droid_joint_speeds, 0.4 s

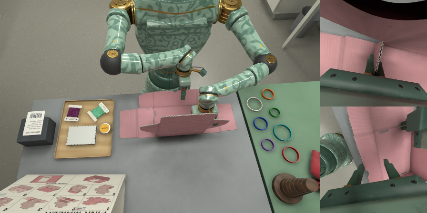R joints 108 10 -99 117 110 -101 49, 396 16 71, 25 1 -97, 97 2 25, 58. L joints 91 27 -89 96 101 -102 104, 542 99 17, 20 2 -98, 2 -100 -2, 3. Torso joints 258. Base. Camera 883 -135 911, -44 4 -89, 7 100 2

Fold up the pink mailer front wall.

[0.05, -0.07, -0.18, 0.35, -0.24, -0.03, 0.48, 0.50, 0.01, 0.00, 0.00, 0.02, 0.00, 0.00, 0.01, 1.00, 0.000, 0.000, 0.000, 0.000]
